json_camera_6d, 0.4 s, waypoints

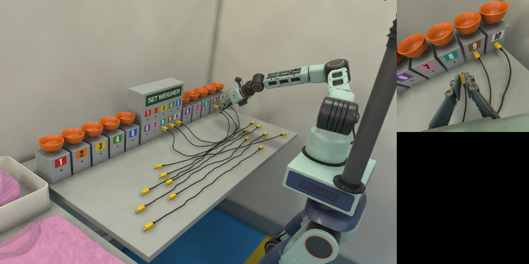R 121 -125 1752, -57 38 73, 71 -21 67, 13. Camera 1518, 11 -90 -42
{"arm": {"position": [0.121, -0.125, 1.752], "rotation": [-0.408, -0.901, 0.149, 0.713, -0.213, 0.668], "gripper": 0.013}}

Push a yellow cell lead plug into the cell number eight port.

{"arm": {"position": [0.087, -0.128, 1.772], "rotation": [-0.494, -0.868, 0.051, 0.575, -0.282, 0.768], "gripper": 0.000}}
